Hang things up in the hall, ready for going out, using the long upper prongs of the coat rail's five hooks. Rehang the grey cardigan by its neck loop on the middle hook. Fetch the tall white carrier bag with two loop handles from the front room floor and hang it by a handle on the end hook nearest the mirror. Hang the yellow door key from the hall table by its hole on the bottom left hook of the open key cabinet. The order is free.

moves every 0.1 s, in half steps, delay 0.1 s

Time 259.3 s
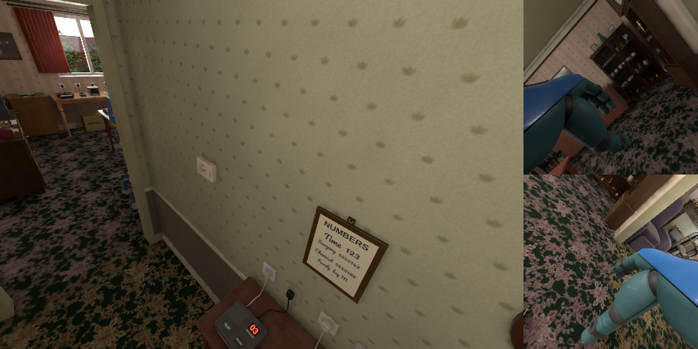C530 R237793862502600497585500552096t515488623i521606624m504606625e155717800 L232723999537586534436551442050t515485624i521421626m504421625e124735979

B540499475
B543499473
B547499470
B550499468
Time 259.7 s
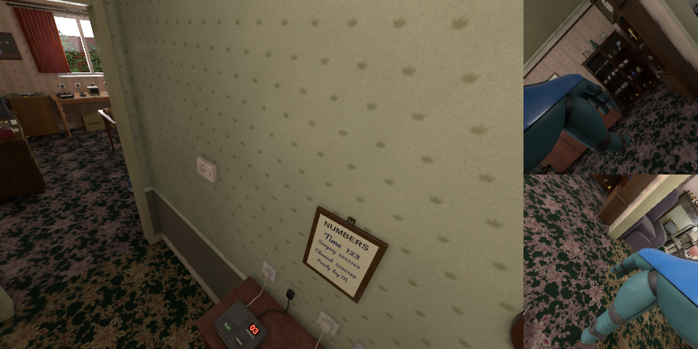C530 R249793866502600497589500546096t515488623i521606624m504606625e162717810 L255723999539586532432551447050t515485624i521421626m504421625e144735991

B553498466
B556498464
B559498462
B561498461
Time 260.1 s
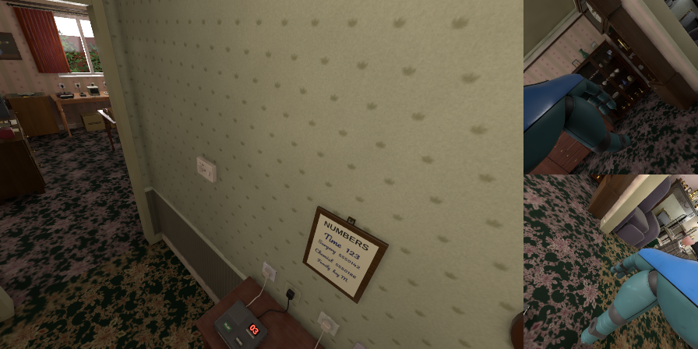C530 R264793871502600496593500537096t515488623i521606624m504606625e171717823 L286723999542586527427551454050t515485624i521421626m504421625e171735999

B563498460
B565498458
B567498457
B569497456
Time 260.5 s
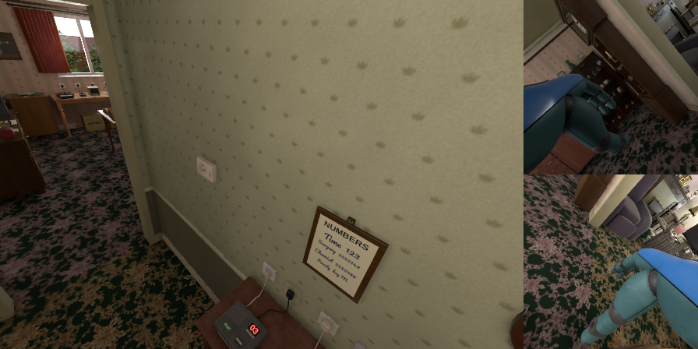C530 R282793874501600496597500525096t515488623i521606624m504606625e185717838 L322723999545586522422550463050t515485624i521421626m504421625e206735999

B571497454
B572497453
B574497453
B577497452
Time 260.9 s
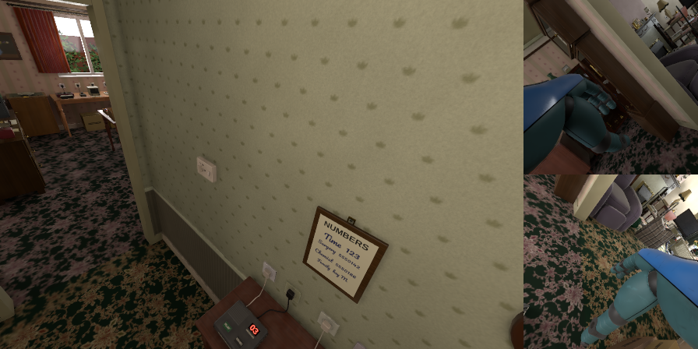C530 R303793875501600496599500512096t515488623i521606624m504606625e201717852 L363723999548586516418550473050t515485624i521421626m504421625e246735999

B577497451
B577496450
B579496449
B579496449
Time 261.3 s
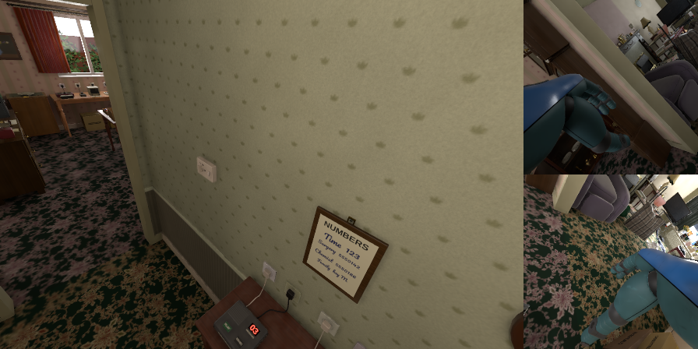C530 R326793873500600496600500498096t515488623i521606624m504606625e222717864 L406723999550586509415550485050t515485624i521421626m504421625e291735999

B580496449
B579496449
B579497449
B580497449
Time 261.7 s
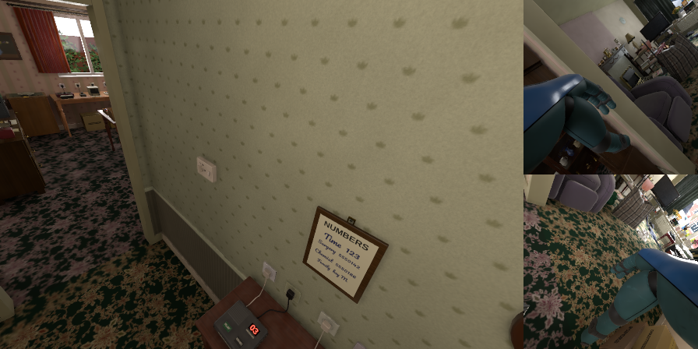C530 R349793867500600496599500483096t515488623i521606624m504606625e244717874 L448723988550586501414550498050t515485624i521421626m504421625e338735999

B579497449
B579496449
B578496450
B577496451
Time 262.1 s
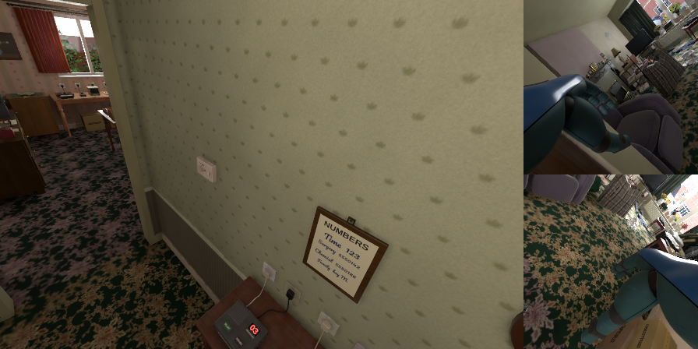C530 R370793858499600496595500468096t515488623i521606624m504606625e268717881 L486723963550586494414550511050t515485624i521421626m504421625e384735999

B576497451
B575497452
B574497453
B572497454
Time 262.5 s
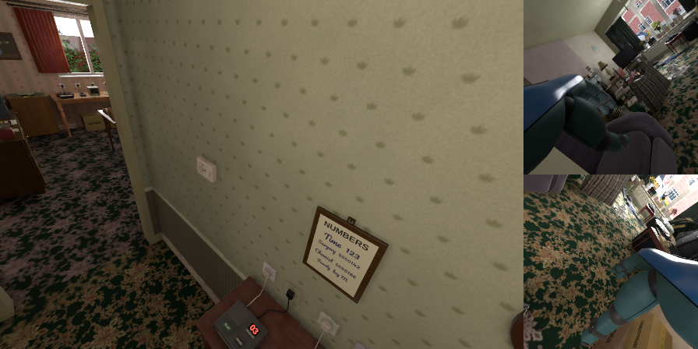C530 R389793847498600496590500455096t515488623i521606624m504606625e292717883 L519723934549586487417550523050t515485624i521421626m504421625e426735999

B571497454
B569497456
B566497458
B564498459
